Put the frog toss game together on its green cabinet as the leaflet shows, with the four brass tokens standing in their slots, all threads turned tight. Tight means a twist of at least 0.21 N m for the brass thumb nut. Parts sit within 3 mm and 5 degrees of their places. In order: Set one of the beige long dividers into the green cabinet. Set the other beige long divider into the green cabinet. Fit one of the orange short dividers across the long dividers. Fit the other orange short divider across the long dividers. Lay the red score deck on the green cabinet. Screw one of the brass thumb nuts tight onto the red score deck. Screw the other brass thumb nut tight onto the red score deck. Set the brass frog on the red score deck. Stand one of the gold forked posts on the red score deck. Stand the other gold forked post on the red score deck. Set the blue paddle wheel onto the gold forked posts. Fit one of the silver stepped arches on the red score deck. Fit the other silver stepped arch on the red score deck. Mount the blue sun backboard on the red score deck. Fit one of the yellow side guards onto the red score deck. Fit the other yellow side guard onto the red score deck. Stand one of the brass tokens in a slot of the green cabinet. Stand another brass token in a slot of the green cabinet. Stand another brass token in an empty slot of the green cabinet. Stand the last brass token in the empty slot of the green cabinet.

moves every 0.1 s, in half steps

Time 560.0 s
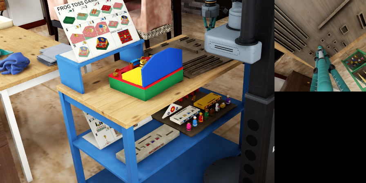C528 R589677745500600500438500579010e598552717

R410486446
R410486446
R409486448500498500500
R410486449500496500500e441490461
R410486449
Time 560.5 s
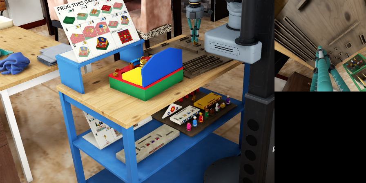C528 R564673731501600501436500577010e580547707

R411486448499496502500
R410486446
R409486448497498500500
R409486448497496500500
R410486446
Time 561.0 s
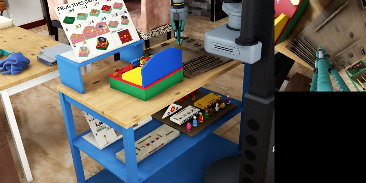C528 R540669717501600499434501575010e564545697

R411486448
R410486449500498500500
R410486449500496500500
R411486448
R410486446500498503500
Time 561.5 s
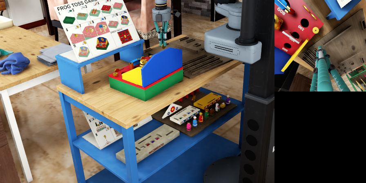C528 R519666704501600500432501574010e549545686

R410486446499496502500
R410486449
R410486449500498500500
R411488448502498501500
R410486449502496501500
